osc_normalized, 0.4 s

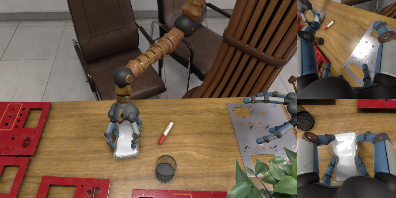R 764 -149 49, 43 38 -82, 4 -91 -40, 100, tips 0 -60 179, 59 0 179, 0 60 179, -60 0 179. L 354 232 185, 30 -62 -72, -90 -44 0, 195, tips 0 110 179, 110 0 179, 0 -110 179, -110 0 179. Camera 988 205 924, -43 -40 -81, -68 73 0

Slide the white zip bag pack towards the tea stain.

[0.049, 0.044, 0.047, 0.000, 0.000, 0.000, -0.41, 0.000, -0.141, 0.000, 0.145, 0.000, 0.000, -0.002, 0.192, 0.015, -0.191, -0.001, 0.012, 0.000, 0.000, 0.000, 0.000, 0.000, 0.000, -1.00, 0.000, 0.000, 0.000, 0.000, 0.000, 0.000, 0.000, 0.000, 0.000, 0.000, 0.000, 0.000]
